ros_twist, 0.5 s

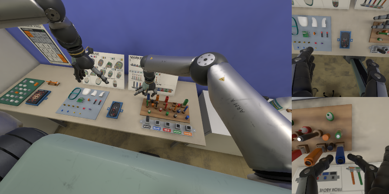R 578 91 96, 0 0 -100, -3 100 0, 34, tips 0 -27 145, 23 103 129, 0 25 146, -23 103 129. L 447 378 329, 0 0 -100, 0 -100 0, 126, tips 0 76 145, 23 -74 147, 0 -74 147, -23 -74 147. Base. Camera 127 18 703, 57 12 -81, 21 -98 0

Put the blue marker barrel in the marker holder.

right_twist: {linear: {x: -0.001, y: -0.001, z: -0.001}, angular: {x: 0.00, y: 0.00, z: 0.00}}
right_gripper: {position: 0.026}
right_thumb: {thumb_x: 0.000, thumb_y: 0.010, thumb_z: 0.000}
right_index: {index_x: 0.000, index_y: 0.000, index_z: 0.000}
right_middle: {middle_x: 0.000, middle_y: -0.008, middle_z: 0.000}
right_ring: {ring_x: 0.000, ring_y: 0.000, ring_z: 0.000}
left_twist: {linear: {x: 0.000, y: 0.000, z: 0.000}, angular: {x: 0.00, y: 0.00, z: 0.00}}
left_gripper: {position: 0.126}
left_thumb: {thumb_x: 0.000, thumb_y: 0.000, thumb_z: 0.000}
left_index: {index_x: 0.000, index_y: 0.000, index_z: 0.000}
left_middle: {middle_x: 0.000, middle_y: 0.000, middle_z: 0.000}
left_ring: {ring_x: 0.000, ring_y: 0.000, ring_z: 0.000}
cmd_vel: {linear: {x: 0.000, y: 0.000}, angular: {z: 0.000}}
